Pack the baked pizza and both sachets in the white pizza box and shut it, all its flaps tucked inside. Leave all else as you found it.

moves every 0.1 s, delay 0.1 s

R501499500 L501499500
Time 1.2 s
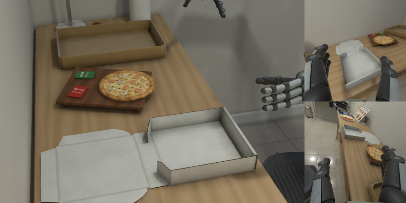C534 R551640618484534407408461502126t500425645i523574647m500574647r477574647e627642714 L574642473402518509513522597126t500576645i523426647m500426647r477426647e693678492

R501497500 L501497500
R501490500e499491500 L501490500e499491500
R502481500e500482500 L501482500e499482501
R502476500e499478500 L502476500e499477499
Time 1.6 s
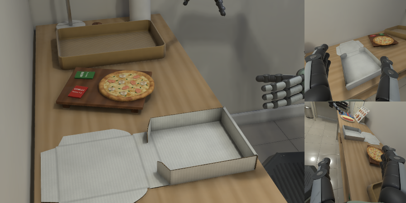C534 R551636618484534407408461502126t500425645i523574647m500574647r477574647e627640714 L573639473402518509513522597126t500576645i523426647m500426647r477426647e693676491

R502474500e498477499 L502473501e499477495
R501476500e498479499 L501476500e499479497
R501479500e499480499 L501479500e499480500
R501482500e500480500 L501481500e500481503
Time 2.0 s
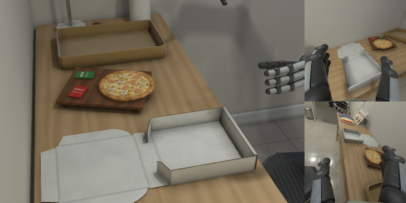C534 R552626618484534407408461502126t500425645i523574647m500574647r477574647e627630714 L574628473402518509513522597126t500576645i523426647m500426647r477426647e692666490

R501488500e501484500 L501487500e501484505
hold
hold
R501499500
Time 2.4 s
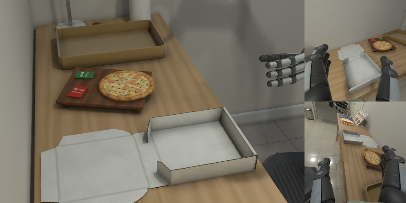C534 R552622618484534407408461502126t500425645i523574647m500574647r477574647e627624714 L574624473402518509513522597126t500576645i523426647m500426647r477426647e693660492

hold
hold
B501501500
B506505502
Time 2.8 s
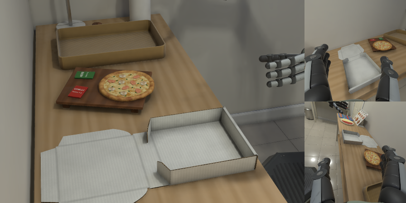C534 R551622618484534407408461502126t500425645i523574647m500574647r477574647e627624714 L574624473402518509513522597126t500576645i523426647m500426647r477426647e693660492

B513512505
B521519508
B529525511
B535531514
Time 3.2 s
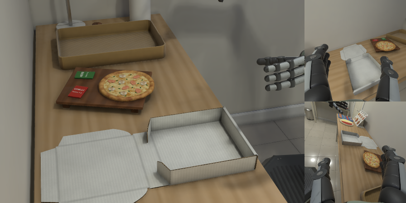C534 R545622610485533407408460501126t500425645i523574647m500574647r477574647e620624709 L570624465402518507512523597126t500576645i523426647m500426647r477426647e689660487

B541536516
B545540517
B547542518
B549544519
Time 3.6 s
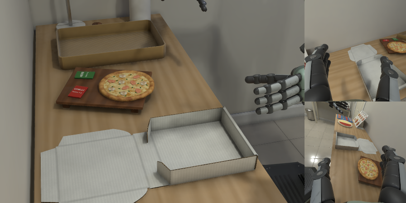C534 R526622585490534406408461496126t500425645i523574647m500574647r477574647e598624689 L558624442402518503507522597126t500576645i523426647m500426647r477426647e677660471

B550545520
B550546520
B547542518
B545540517
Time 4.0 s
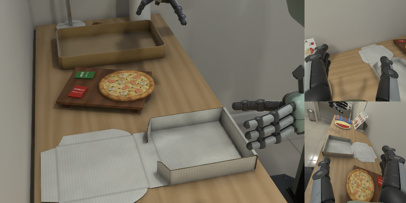C534 R506622555495534406409461490126t500425645i523574647m500574647r477574647e573624663 L546624413402518497501522597126t500576645i523426647m500426647r477426647e664660450

B540536516
B535531514
B529525511
B522519508
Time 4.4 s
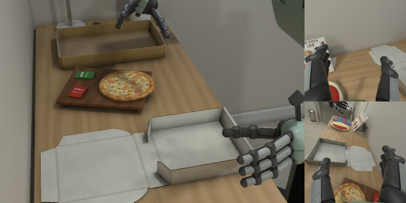C534 R492622530500534406409461486126t500425645i523574647m500574647r477574647e552624641 L539624391402518493497522597126t500576645i523426647m500426647r477426647e654660432

B513511505
B505505502
hold
hold
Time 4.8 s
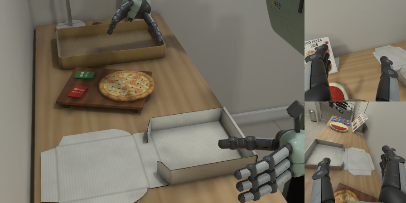C534 R488622523501534406409461485126t500425645i523574647m500574647r477574647e545624633 L537624385402518491496522597126t500576645i523426647m500426647r477426647e651660425

hold
hold
hold
hold
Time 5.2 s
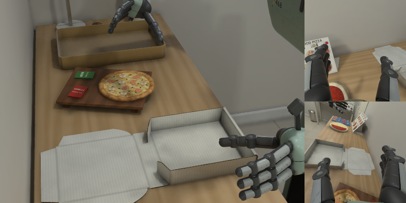C534 R488622524501534406409461485126t500425645i523574647m500574647r477574647e545624633 L537624385402518491495522597126t500576645i523426647m500426647r477426647e651660425

hold
hold
hold
L492499507497503501500
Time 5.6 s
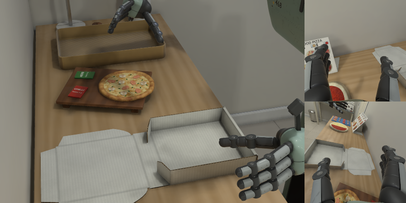C534 R489622524501534406409461485126t500425645i523574647m500574647r477574647e545624633 L537624385402518491495522597126t500576645i523426647m500426647r477426647e651660425

L483498515494507503500
L475497523491510505500
L468496530488513506500
L463493537485515507500
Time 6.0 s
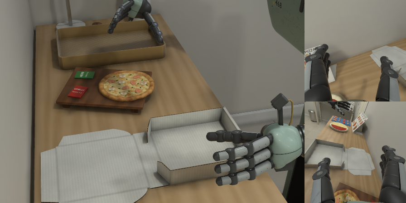C534 R489622524501534406409461485126t500425645i523574647m500574647r477574647e545624632 L528623393401513501505532594126t500576645i523426647m500426647r477426647e647661425

R501499500500499501500 L459491543483516509500
R501501498500497506500 L460489546483516510500
R502503496500493512500 L461487549482516512500
R502505495501489519500 L464485550482516513500e463502497
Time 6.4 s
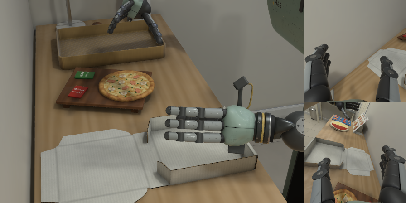C534 R489623523502534406412455482126t500425645i523574647m500574647r477574647e545624632 L510619413403502523520557580126t500576645i523426647m500426647r477426647e634663423

R502506493501486525500 L466483552481516513500e460500496
R502508492501483529500 L469482554481515514500
R503509492500481532500 L473481555481514515500
R502509493500479535500 L476480557481513516500
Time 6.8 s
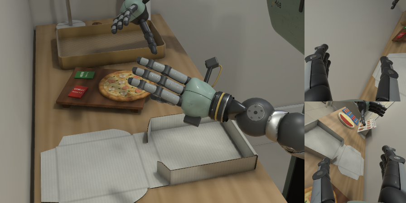C534 R489626520509538408442427464126t500425645i523574647m500574647r477574647e541621630 L496612437411492545521581555126t500576645i523426647m500426647r477426647e618663422

R501510495500479535500 L479480557481513517500
R501510497499478535500 L482480559481513518500
R500510498499478535500 L485480559481513518500e459490503
R499510500498478535500 L489481561481513520500
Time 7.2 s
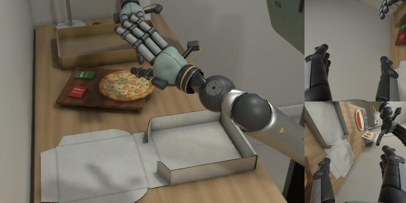C534 R489631518516544412500411455126t500425645i523574647m500574647r477574647e536617627 L487604463425487564506596526126t500576645i523426647m500426647r477426647e602660422

R499510502498478534500 L492482561481512520500
R498510504498476534500e490479498 L495484563480512522500
R497510506498476534500e489478498 L498486563480512523500
R495510508498476533500e491483496 L502489562481512524500
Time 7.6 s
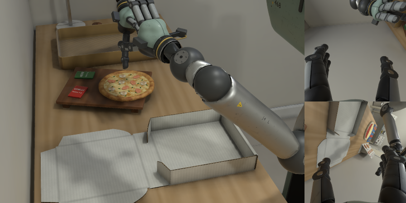C534 R488636519521552417558425467126t500425645i523574647m500574647r477574647e531611626 L484597490443487581476597499126t500576645i523426647m500426647r477426647e584654424

R495511510498475533500 L505491564480513526500
R494510512497475532500e493481498 L508495563480513527500
R494510514497475532500e494478501 L510499561480513528500
R492509517497474532500e494481499 L513504559480513529500
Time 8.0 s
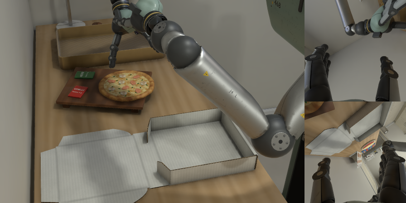C534 R485641524523560424593463498126t500425645i523574647m500574647r477574647e529603625 L487594519464494593439577481126t500576645i523426647m500426647r477426647e569645429

R491510519498473531500 L514509556479514531500
R491510520498473530500e495481498 L514515550479515531500
R490509522498472530500e497480499 L514520545480515531500
R489509526498472530500 L514525539481515532500
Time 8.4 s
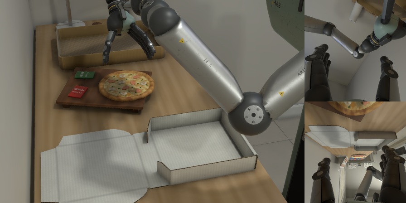C534 R480646533522569431592508538126t500425645i523574647m500574647r477574647e527595626 L492600543484511598408533481126t500576645i523426647m500426647r477426647e556633434

R489509528498471529500 L513530534480516532500
R489508529499471528500e499483499 L510534526480517531500
R488508531499469528500e498480499 L507537519480518532500
R488507534499469527500e498484500 L503540510481518531500
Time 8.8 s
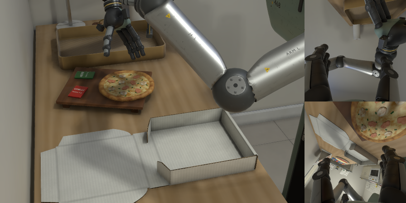C534 R475651546519576438556543571126t500425645i523574647m500574647r477574647e527588627 L497615557497535594402482503126t500576645i523426647m500426647r477426647e547621438

R488506534499471526500e501487502 L499541502481518530500
R489505532500473523500 L494540493481519530500
R492505530501475521500e501488501 L491542486479520530500
R494502523501481516500e501490502 L485539478479520528500
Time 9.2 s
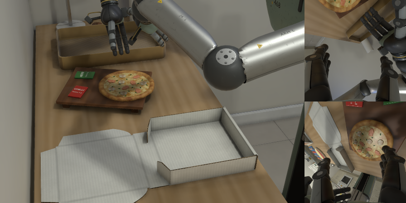C534 R469654561515583446503555584126t500425645i523574647m500574647r477574647e528582628 L495634557500560580425447540126t500576645i523426647m500426647r477426647e541608442

R496501517500487511500e501492499 L482536473480520526500
R498500508500493506500e499497498 L481530470482518523500
L481524471483516520500
L484518475486513516500
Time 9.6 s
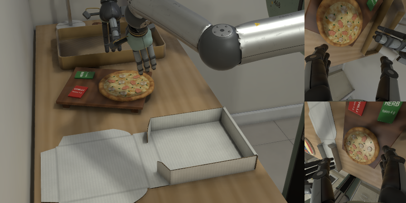C534 R467655568512585448481553582126t500425645i523574647m500574647r477574647e530578630 L486650545494579561463441572126t500576645i523426647m500426647r477426647e538597444

R502499500 L489513481490509512500
R502499500 L495507489495505506500
hold
hold
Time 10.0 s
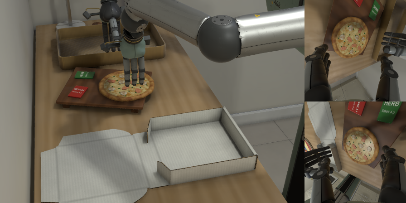C534 R467655568512585448481553583126t500425645i523574647m500574647r477574647e530578630 L481655538489585552481447583126t500576645i523426647m500426647r477426647e538592444

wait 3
R502498498 L502498499
R503498498 L503498499
L503498499500500501500
hold
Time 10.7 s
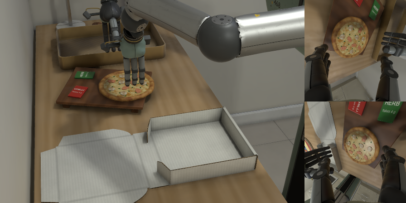C534 R467655568512585448481553583126t500425645i523574647m500574647r477574647e530578630 L482655538489585552481447583126t500576645i523426647m500426647r477426647e538592444

hold
R503510498502499501500 L502511501498500499500
R504522496504499501500 L502523504497500499500
R504530495504500501500 L502530507496500499500
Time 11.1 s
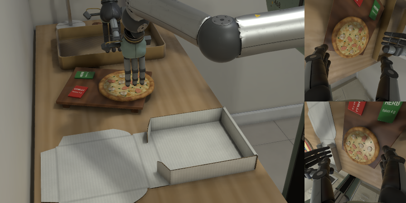C534 R468657567512585449481552583126t500425645i523574647m500574647r477574647e530579630 L482657539489585551481448583126t500576645i523426647m500426647r477426647e538592445

R505533495504500501500 L501532508495500499500
R505530495505500501500 L502530508496500500500
R504524495504500501500 L502524506497499500500
R503517495502500501500 L502517503497499500500
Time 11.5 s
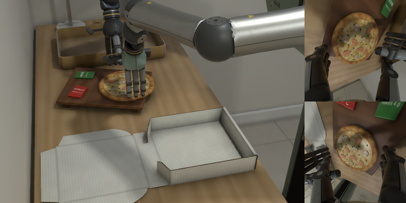C534 R469671566511589455480546586126t500425645i523574647m500574647r477574647e528584628 L482671542490589545480454586126t500576645i523426647m500426647r477426647e537597453

R503511496502501501500 L502511502498500500500
R502505498 L501505501
hold
hold
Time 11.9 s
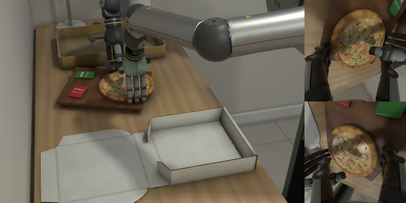C534 R469677564510590457480544588126t500425645i523574647m500574647r477574647e527586627 L482677544490590543480456588126t500576645i523426647m500426647r477426647e537599457

hold
hold
hold
L501498499
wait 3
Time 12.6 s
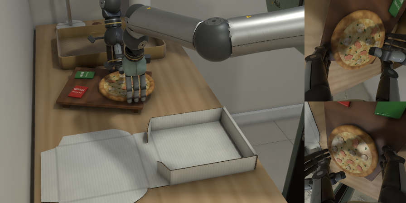C534 R469677564510590457480544588126t500425645i523574647m500574647r477574647e527586627 L482676543490590543480456588126t500576645i523426647m500426647r477426647e537598457

R502499495 L501500503
R503499491 L500500507
R504499489499499500500 L499499509501500500500
R504497489497500500500 L499497509503500501500
